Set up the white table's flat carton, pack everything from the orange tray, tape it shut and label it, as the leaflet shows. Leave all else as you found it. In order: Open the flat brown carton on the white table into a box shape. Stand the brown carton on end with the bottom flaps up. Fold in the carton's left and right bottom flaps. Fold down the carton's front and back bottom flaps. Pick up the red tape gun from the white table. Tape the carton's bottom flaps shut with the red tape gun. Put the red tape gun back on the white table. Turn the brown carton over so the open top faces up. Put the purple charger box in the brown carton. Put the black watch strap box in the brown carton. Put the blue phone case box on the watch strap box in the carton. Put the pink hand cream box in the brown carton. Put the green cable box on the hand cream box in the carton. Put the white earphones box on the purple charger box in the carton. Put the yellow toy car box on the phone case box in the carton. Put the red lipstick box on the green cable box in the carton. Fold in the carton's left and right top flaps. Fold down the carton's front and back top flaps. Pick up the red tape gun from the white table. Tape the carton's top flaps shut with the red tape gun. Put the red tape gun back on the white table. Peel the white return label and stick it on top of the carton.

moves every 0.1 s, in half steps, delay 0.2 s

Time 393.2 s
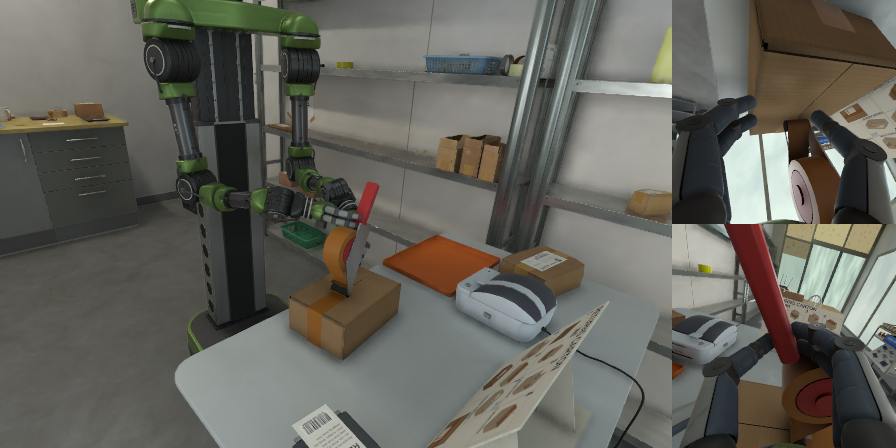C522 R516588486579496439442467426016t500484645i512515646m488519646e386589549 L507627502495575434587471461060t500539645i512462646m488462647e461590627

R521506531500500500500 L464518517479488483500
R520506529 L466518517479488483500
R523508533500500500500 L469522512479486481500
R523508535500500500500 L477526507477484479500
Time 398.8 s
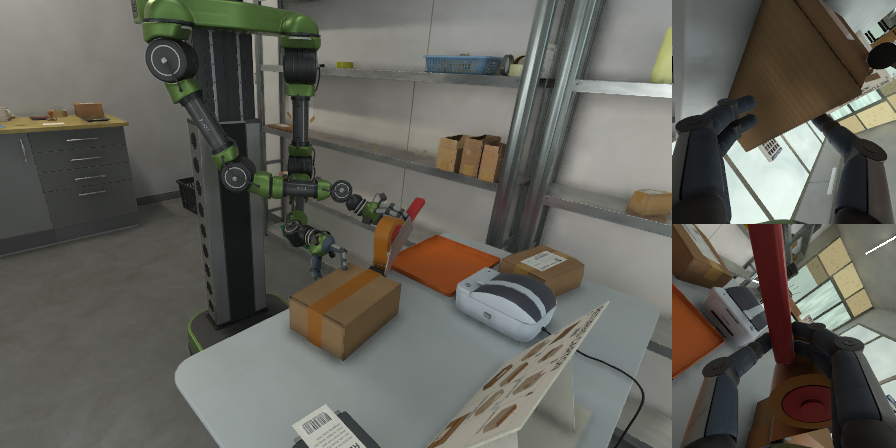C522 R554608534581498441468414460016t500482646i512515646m488515645e418580556 L500639503536540415575434501060t500539645i512462646m488462647e462590627

hold
hold
hold
hold
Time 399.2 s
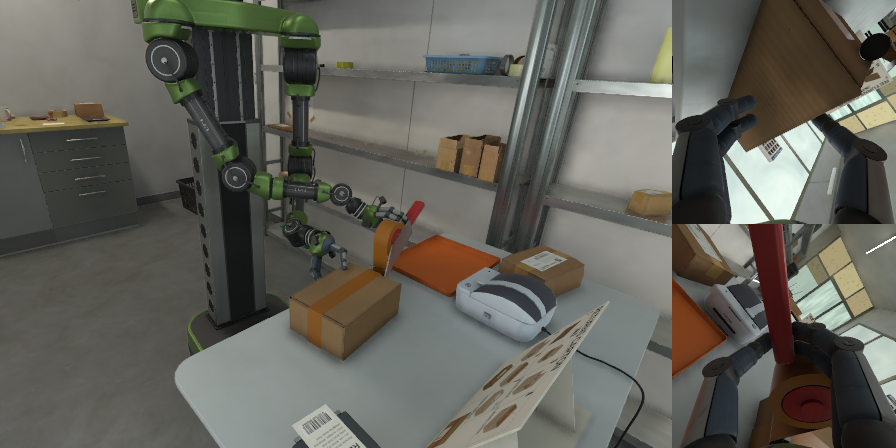C522 R554610533581498441468414460015t500482645i512515646m488515645e419580556 L500639503536540415575434501060t500539645i512462646m488462647e462590627

hold
R495498497
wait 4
R498498498493500505500
R495498497489500508500
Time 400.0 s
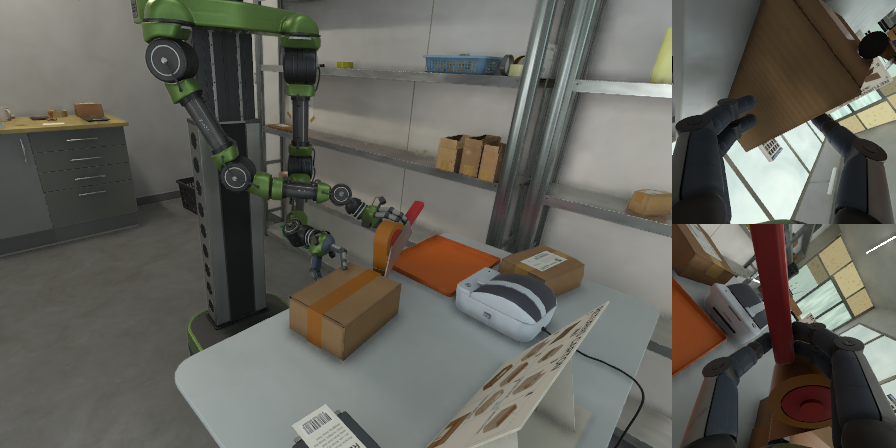C522 R554610533581498441468414460015t500482645i512515646m488515645e418580556 L500639503536540415575434501060t500539645i512462646m488462647e462590627

R493498495484500512500 L496514499
R493498495480500515500
R491498493478500517500 L494516499
R493498493476500517500m500479490
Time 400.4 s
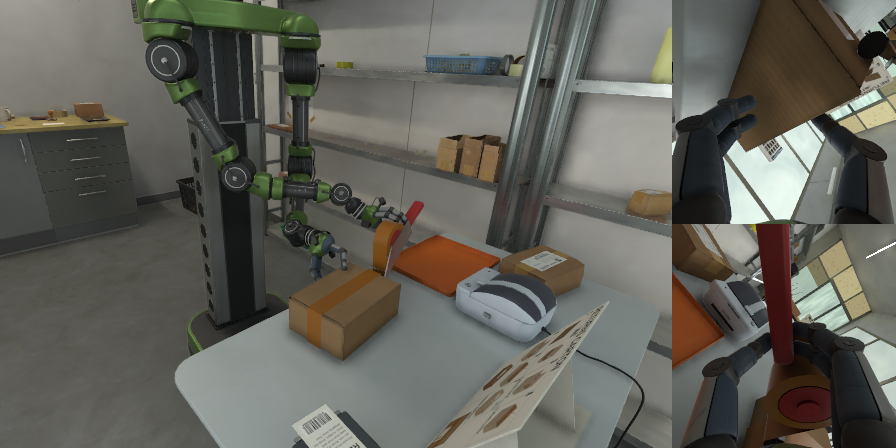C522 R553610533581498441472411464015t500482645i512515646m488514645e418580556 L499639503536540415575434501060t500539645i512462646m488462647e462590627

R491500493478500517500
R493500495480500515500 L496516503
R493500495i500475488m500482491
hold
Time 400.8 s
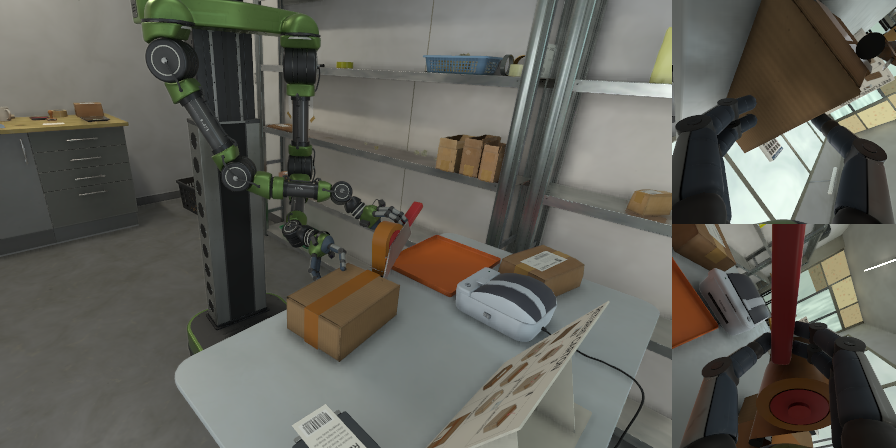C522 R553610532581498442479406473016t500482646i512516646m488513644e418580556 L499639502535540415575434501059t500539645i512462646m488462647e462590626

Lt500486499
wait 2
R495502497 Lt500487499
R495506495495502505500t500532483i500474488m500483492
R495510495
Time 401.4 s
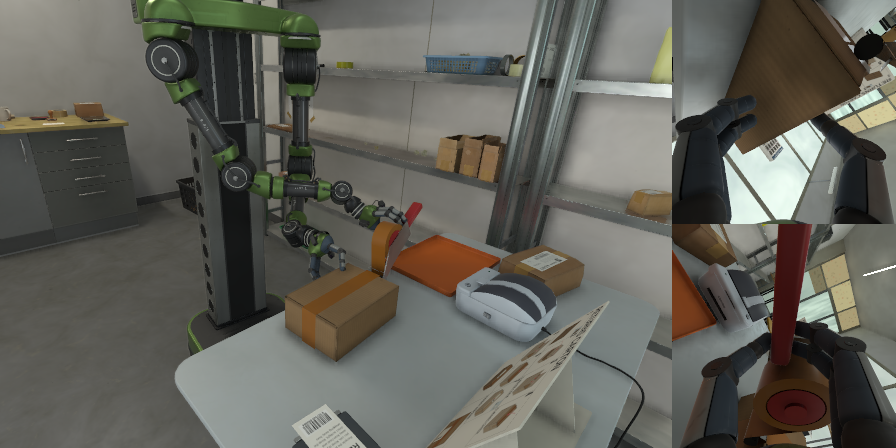C522 R552610532581498442481405476016t500482646i512517646m488512644e419580557 L499639502535540415575434501059t500538646i512462646m488462647e462590626

R493514493
R490512489496500503500
R488508486500500500500 Lt500488499
R483494478505500495500
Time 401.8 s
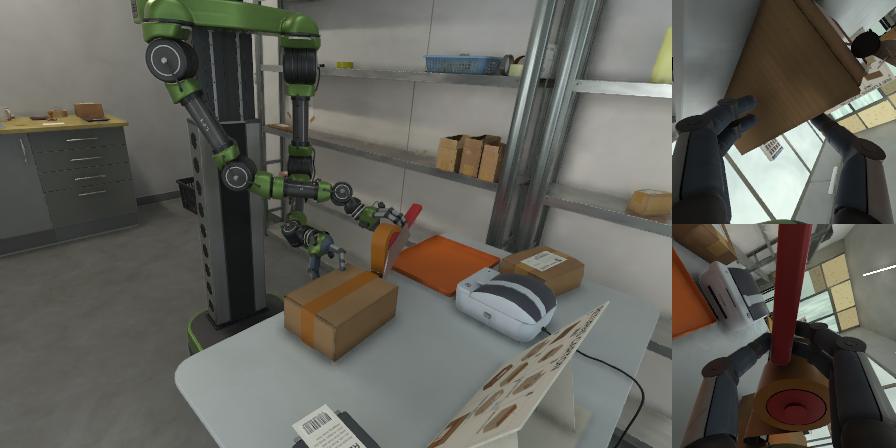C522 R552612531581498441481405477016t500482646i512517646m488512644e419580557 L498639502535540415575434500059t500538646i512462646m488462647e462590626

R478480473513500490500
R473470467518500487500m500484493
R471466466520500485500 Lt500489498
R471466464522500483500
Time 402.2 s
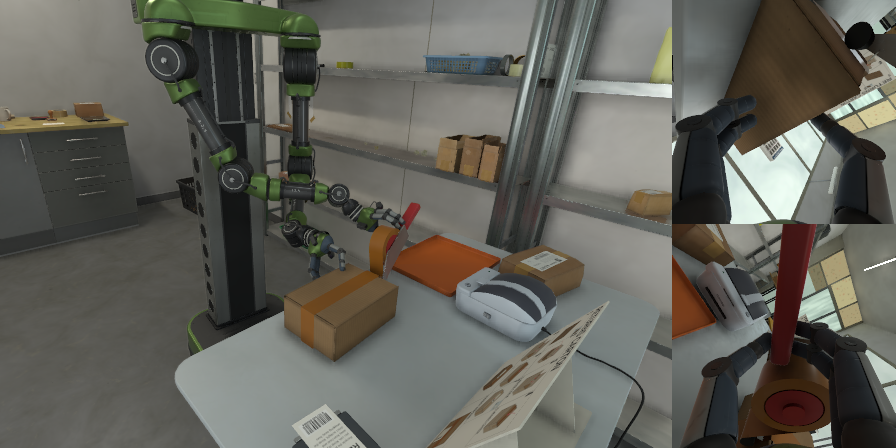C522 R550610528581498441476408469016t500482646i512517646m488512644e415582555 L498639502535540415575434500059t500538646i512462646m488462647e462590626

R470466462522502483500
R470468462524502483500 Lt500489499
R470470462522500483500
R475476469516500486500
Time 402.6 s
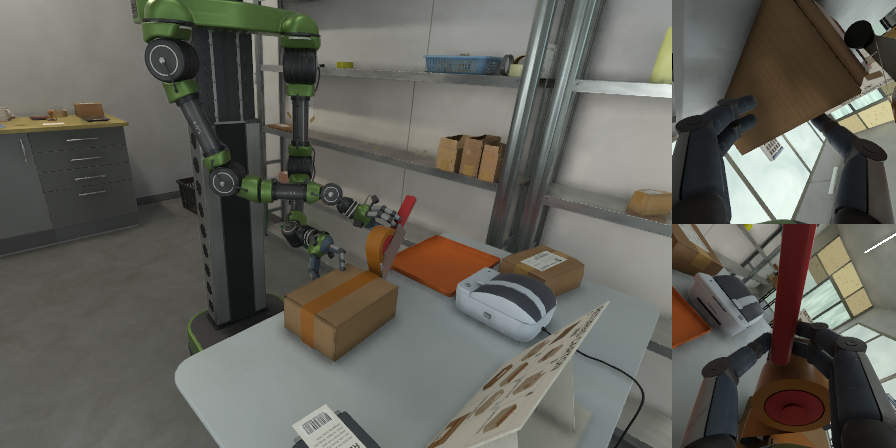C522 R545605523580498441466416457016t500482646i512517646m488512644e409584553 L498639502535540415575434500059t500538645i512462646m488462647e462590626

R481482476511500490500
Lt500489499
R493496491
Ri500473487m500485494
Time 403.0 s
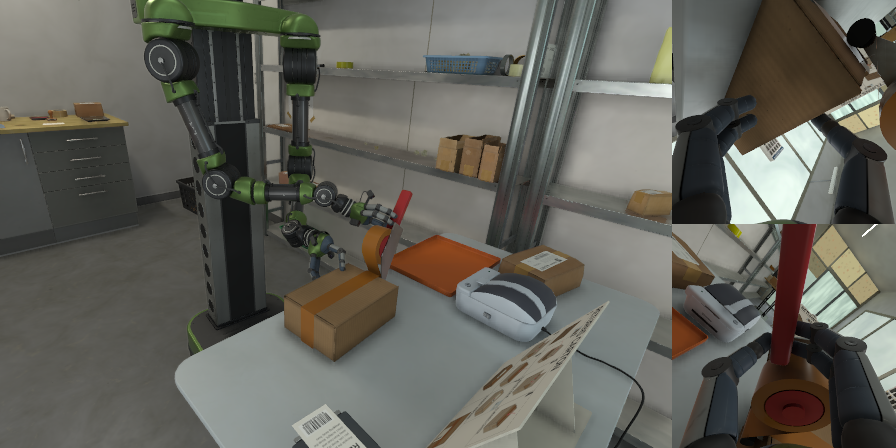C522 R543602520580497441460424449016t500482646i512517646m488512644e405585552 L498639502535540415575434500059t500539645i512462646m488462647e462590626

hold
Lt500490499
hold
R498500498
R503498504498500502500 L501510506t500490500
R510496515500500500500 L501504506
R523492531504500497500 L501494506
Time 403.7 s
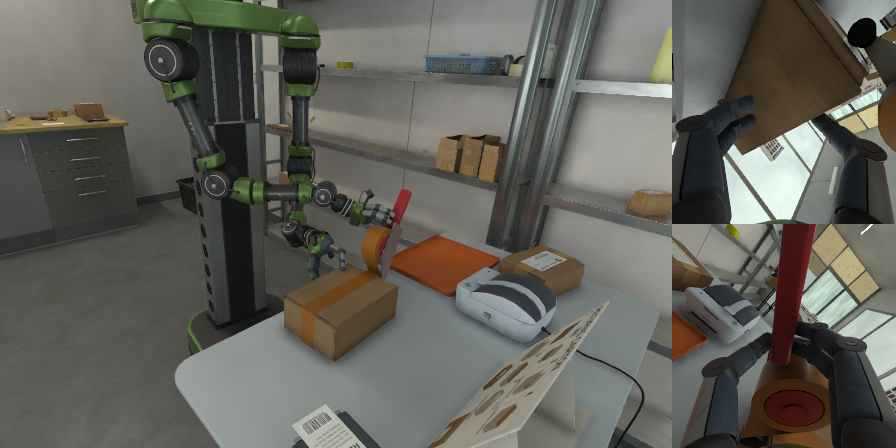C522 R542602519580497440459425448016t500482646i512517646m488512644e405585552 L498639502535540415575434500060t500539645i512462646m488462647e462590626

R535482546505500495500 L501484506
R533456548505500495500 L499478508
R526426539 L495476511t500494499
R516400526 L492478513t500498499
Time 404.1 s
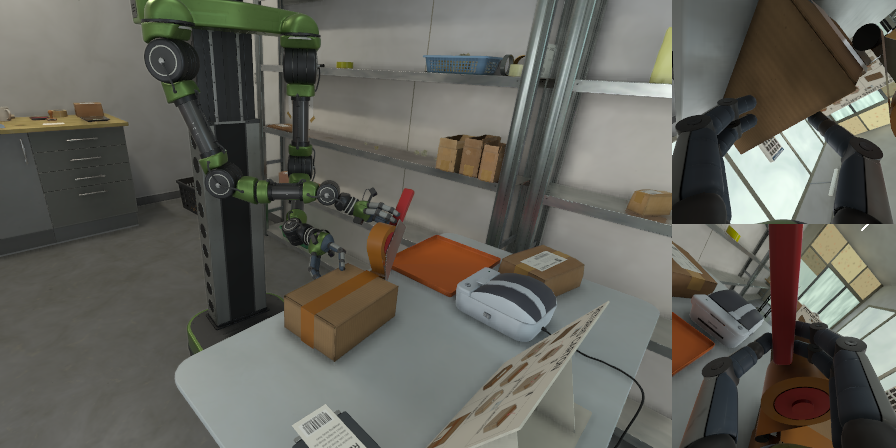C522 R546601523580497440457427446016t500483645i512517646m488514645e407585553 L499638502535541416576435500055t500534646i512462646m488462647e462590627

R508384517 L490480516t500506500
R506380511 L490484518t500508500
R503386510 L491484521t500508500
R503412508 L491482536
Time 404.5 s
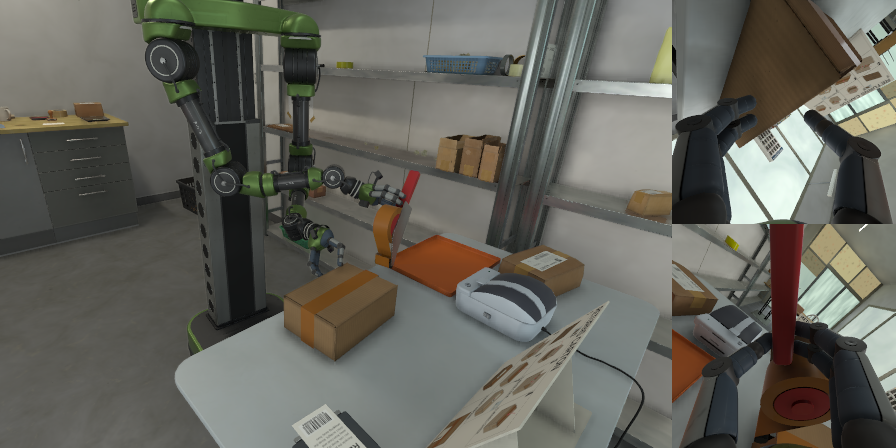C522 R549586528580497440457429445016t500483645i512517646m488514645e411583554 L498635504534542416577436499054t500533645i512462646m488462647e462590631

R501444506 L490482546
R498474502t500532483m500482493 L492486542
hold
hold
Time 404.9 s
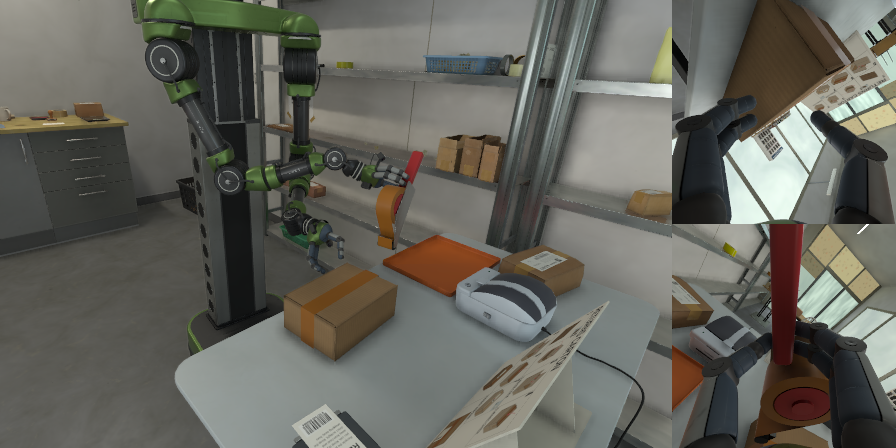C522 R550573529580498440457428445016t500483645i512517646m488514645e414582554 L497632511534542416577436499060t500539645i512462646m488462647e462589638

hold
L498498500
hold
L498498502
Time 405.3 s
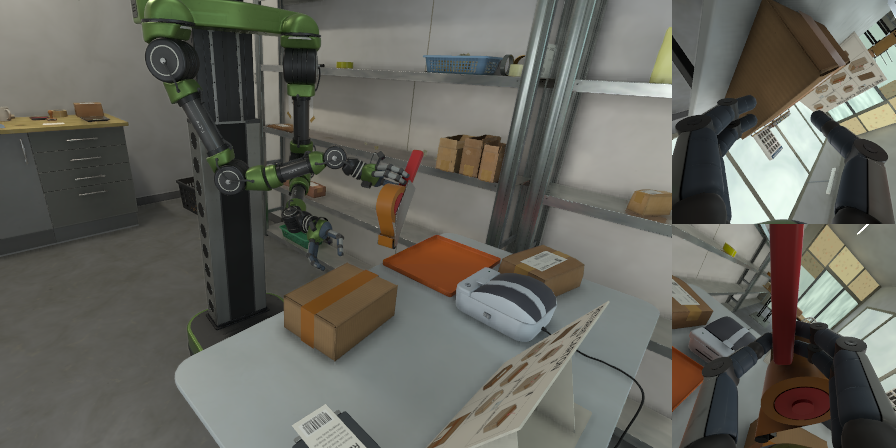C522 R550573529580497440457429445016t500483645i512517646m488514645e414582554 L496632512534542416577436499060t500539645i512462646m488462647e462589639

R496496503
R496496503500500500500 L496500501
R497494505
hold
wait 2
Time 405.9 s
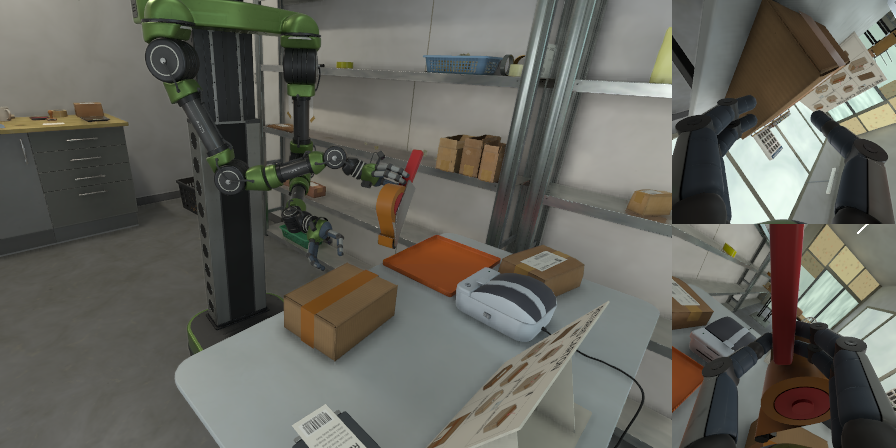C522 R550573529580498440457429445016t500483645i512517646m488514645e414582554 L496632512534542416577436500060t500539645i512462646m488462647e462589640

hold
L502492512
L508484525500498500500
L519468552500496500500
L529452577500492500500
L538438598500490500500
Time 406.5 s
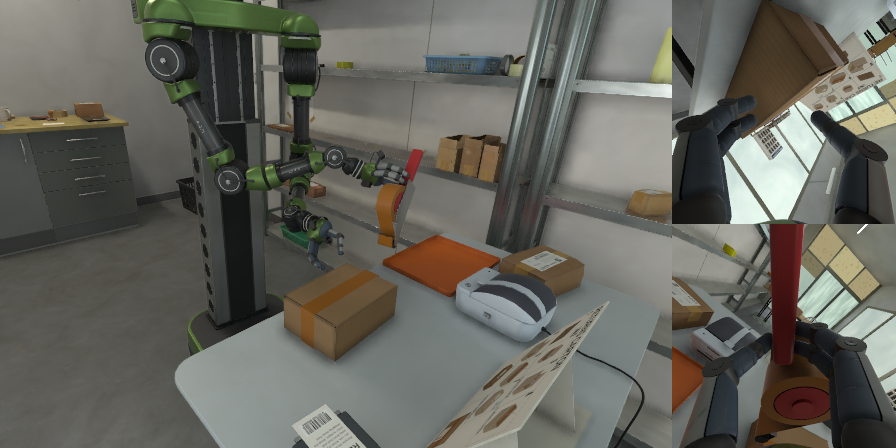C522 R550572529580498440457429445016t500483645i512517646m488514645e414582554 L497631514535542416577436500060t500539645i512462646m488462647e461588643

L542430609500490500500
L545426615500490500500
L545424617498490500500
L545424619498488498500
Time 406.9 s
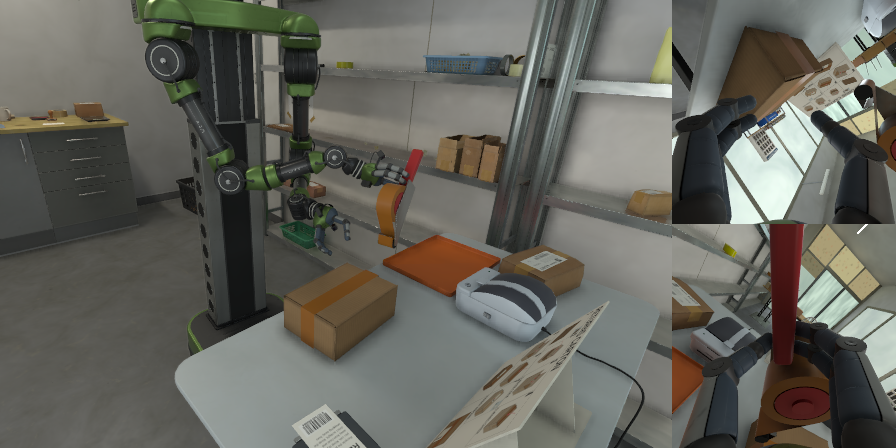C522 R550572529580498440457429445016t500483645i512517646m488514645e414582554 L502623526538543418577436503060t500539645i512462646m488462647e459585654

L545424619498488498500
L543426617500486498500
L541428615500482498500
L533436606500470498500
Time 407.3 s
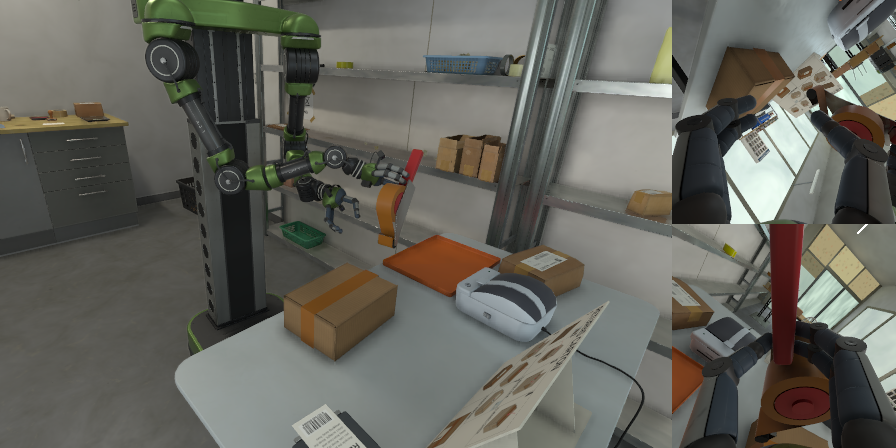C522 R550572529580498440457429445016t500483645i512517646m488514645e414582554 L510611545542542420577437507060t500539645i512462646m488462647e448578668

L528444595500458498500
L519460576500454500500
L513474561500456500500
L506486540500468502500
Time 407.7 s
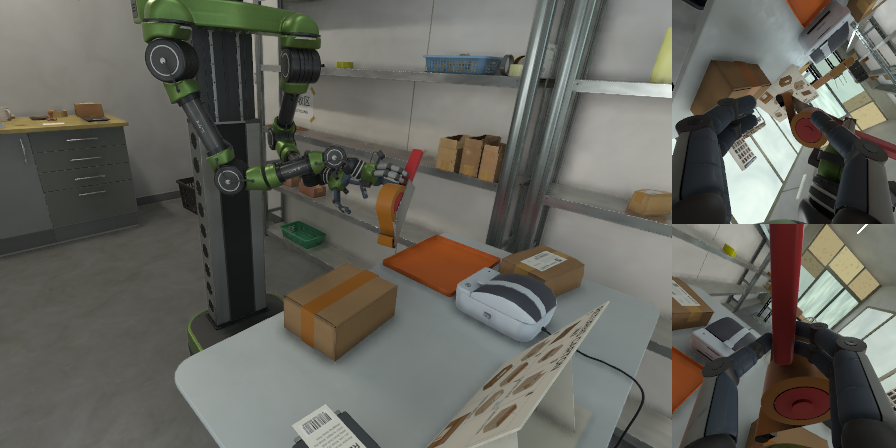C522 R550572529580498440456429445016t500483645i512517646m488514645e414582554 L517600564555542428574436520060t500539645i512462646m488462647e437569677

L501494520
hold
hold
hold
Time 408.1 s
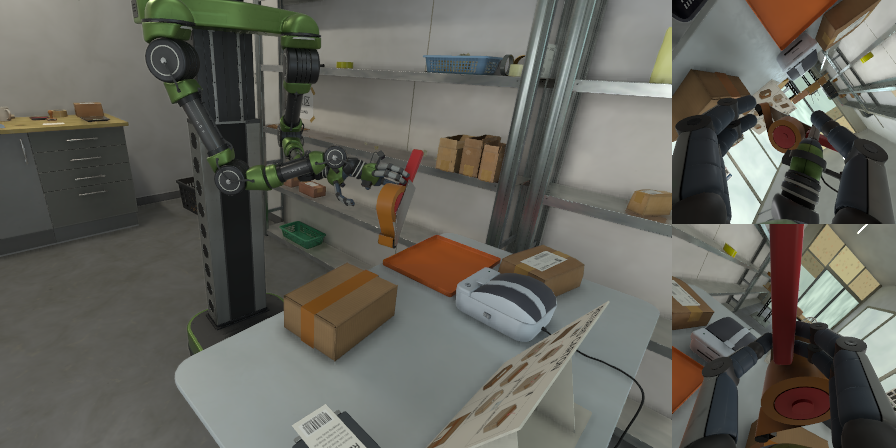C522 R550572529580498440457429445016t500483645i512517646m488514645e414582554 L519597570566542438570437532060t500539645i512462646m488462647e445569680

hold
hold
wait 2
L496498499
hold
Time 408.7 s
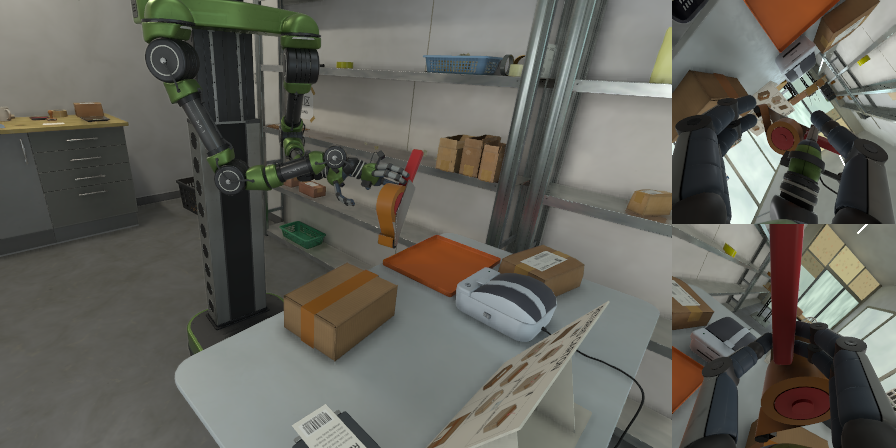C522 R550572529580498440457429445016t500483645i512517646m488514645e414582554 L519598570566542438570437532060t500539645i512462646m488462647e445569680

hold
hold
B500499501
B503493508
B509483522
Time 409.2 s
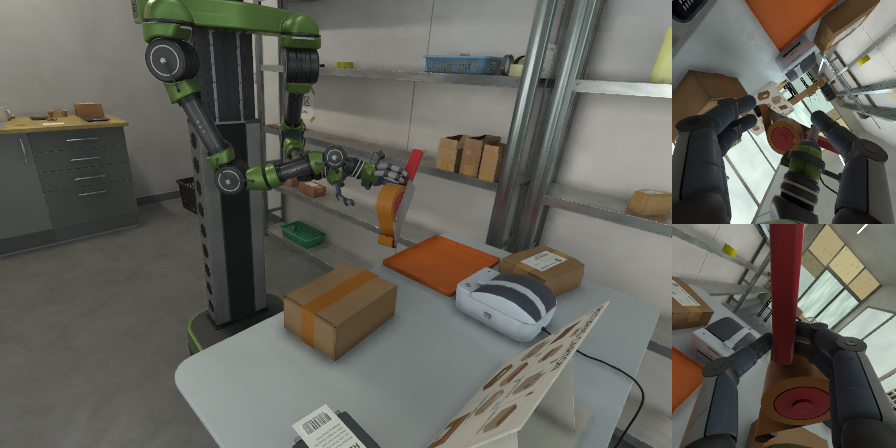C522 R550572529580498440457429445016t500483645i512517646m488514645e414582554 L519598570566542438570437532060t500539645i512462646m488462647e446569680

B516470538
B522459552
B527451562
B531446569
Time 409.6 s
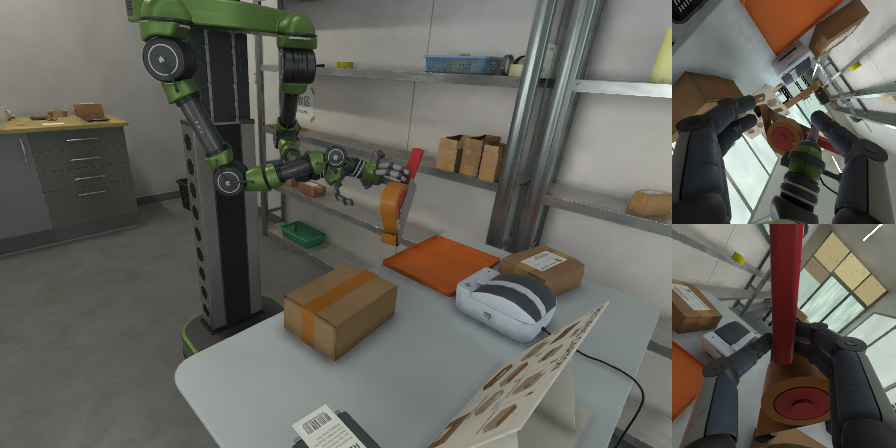C522 R552572533584497446461429442016t500483645i512517646m488514645e414582548 L518598571571542443568437538060t500539645i512462646m488462647e439569676

B532444572
B531445572
B529449567
B525455558
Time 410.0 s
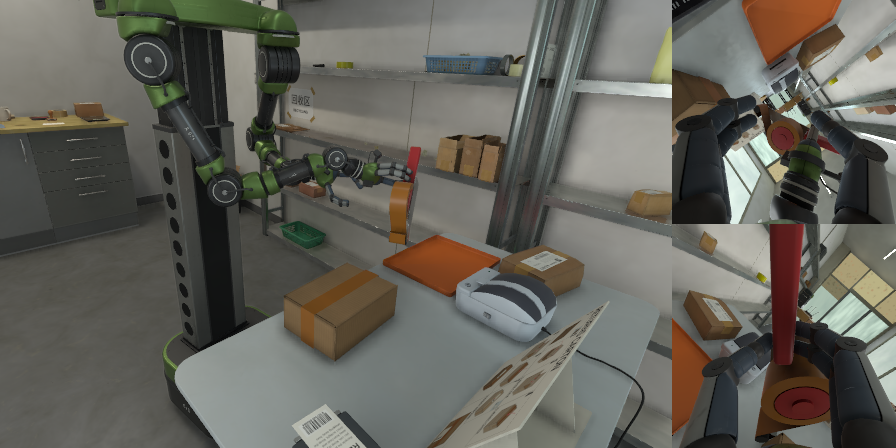C522 R554572538594498466475429434016t500483645i512517646m488514645e417582522 L512597568582542461558436551060t500539645i512462646m488462647e410569652

B519464546
B513476531
B506489515
R497498508
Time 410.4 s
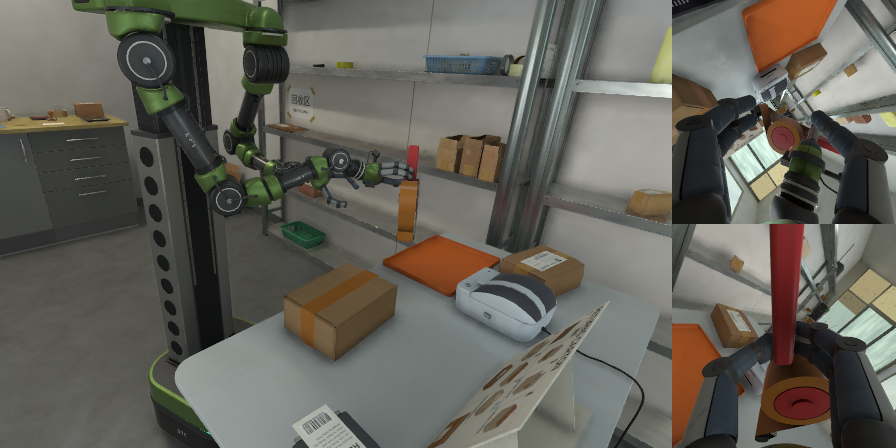C522 R556572542598498480484429431016t500483645i512517646m488514645e422582508 L510597566586542473550436559060t500539645i512462646m488462647e397569636

hold
hold
hold
hold
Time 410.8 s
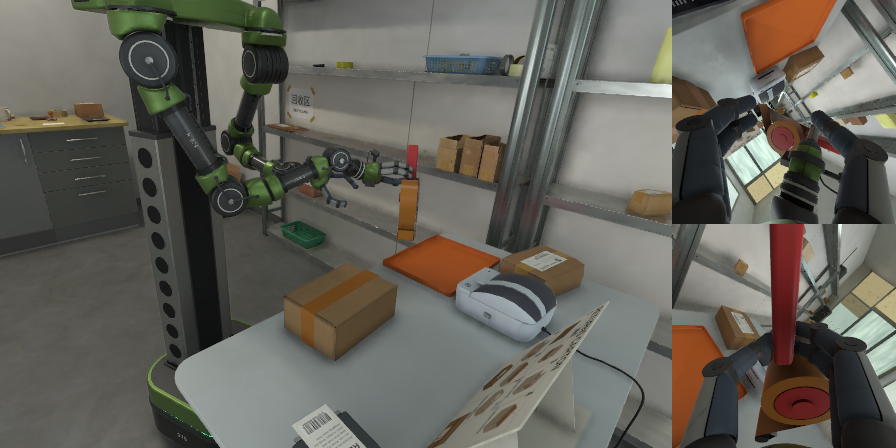C522 R556572545598498481485429431016t500483645i512517646m488514645e422582508 L510598568587542473549437560060t500539645i512462646m488462647e396569635

hold
hold
hold
hold
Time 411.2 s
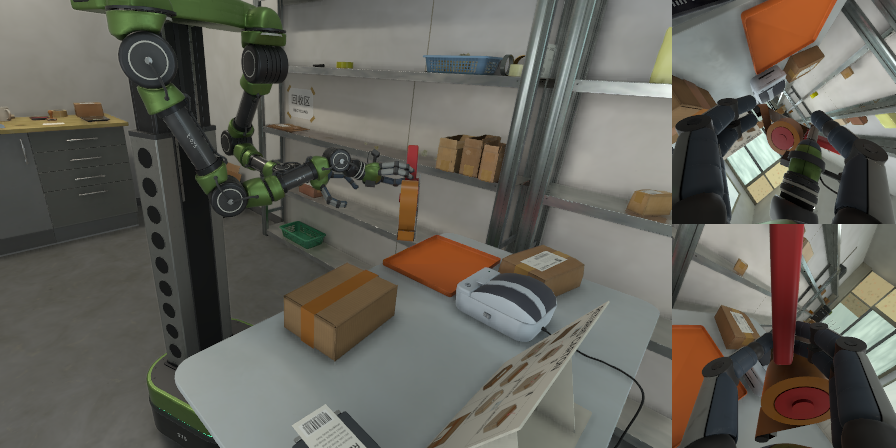C522 R556573543598498481485429431016t500483645i512517646m488514645e422582507 L510597567586542473550437559060t500539645i512462646m488462647e396569635

hold
hold
R492498489490498499500
R485500478480498501500
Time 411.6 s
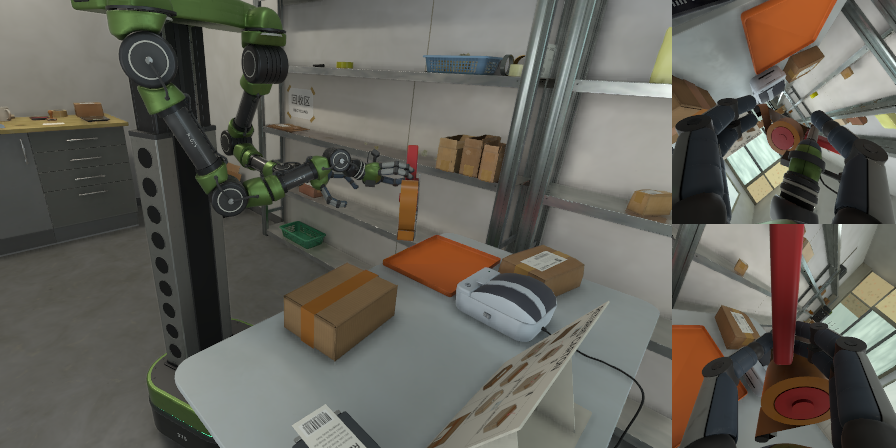C522 R556572544598498481485429431016t500483645i512517646m488514645e422582508 L510598567587542473549437559060t500539645i512462646m488462647e396569635

R474504457460494502500
R463508439444492502500
R455510422430490504500
R451512412422490505500
